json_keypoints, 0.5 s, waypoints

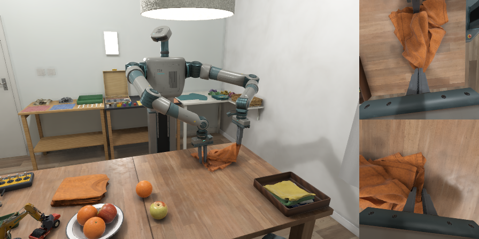R 562 125 15, 1 6 -100, 2 -100 -6, 19. L 573 368 121, 0 0 -100, -100 -5 0, 2. Base. Camera 1723 -375 712, -91 27 -32, 28 96 0
{"right": {"points": [561.2, 117.8, 134.6, 561.6, 144.3, 16.0, 562.3, 105.6, 13.7]}, "left": {"points": [573.8, 368.4, 240.7, 562.2, 367.8, 120.8, 584.2, 368.9, 120.7]}, "base": [0.0, 0.0, 0.000]}

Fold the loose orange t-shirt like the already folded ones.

{"right": {"points": [560.9, 116.4, 131.5, 561.2, 139.2, 12.6, 561.8, 107.4, 10.8]}, "left": {"points": [573.9, 368.4, 240.8, 563.4, 367.9, 120.9, 583.3, 368.8, 120.8]}, "base": [0.2, 0.0, 0.000]}
